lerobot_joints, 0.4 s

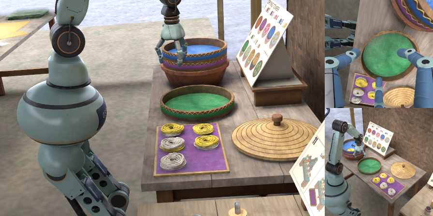R joints -19 11 122 -3 40 32, 361 125 187, 0 1 -100, 98 -19 0, 88, tips 0 -52 146, 45 26 147, -45 26 147. Torso joints 287. Base. Camera 387 -1579 690, -5 92 -38, 100 2 -8
{"j1.pos": -18.5, "j2.pos": 11.2, "j3.pos": 122.1, "j4.pos": -3.0, "j5.pos": 39.9, "j6.pos": 31.8, "grip.pos": 62, "thumb_x.pos": 0.0, "thumb_y.pos": -52.3, "thumb_z.pos": 146.4, "index_x.pos": 45.1, "index_y.pos": 26.1, "index_z.pos": 146.6, "middle_x.pos": -45.1, "middle_y.pos": 26.3, "middle_z.pos": 146.7, "t1.pos": 287.5, "forward.pos": 0.0, "left.pos": 0.0, "turn_left.pos": 0.0}

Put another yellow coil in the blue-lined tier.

{"j1.pos": -5.1, "j2.pos": 12.2, "j3.pos": 128.4, "j4.pos": -1.1, "j5.pos": 32.3, "j6.pos": 12.3, "grip.pos": 62, "thumb_x.pos": 0.0, "thumb_y.pos": -52.5, "thumb_z.pos": 146.4, "index_x.pos": 45.4, "index_y.pos": 25.8, "index_z.pos": 146.6, "middle_x.pos": -45.4, "middle_y.pos": 26.5, "middle_z.pos": 146.7, "t1.pos": 287.5, "forward.pos": 0.0, "left.pos": 0.0, "turn_left.pos": 0.0}
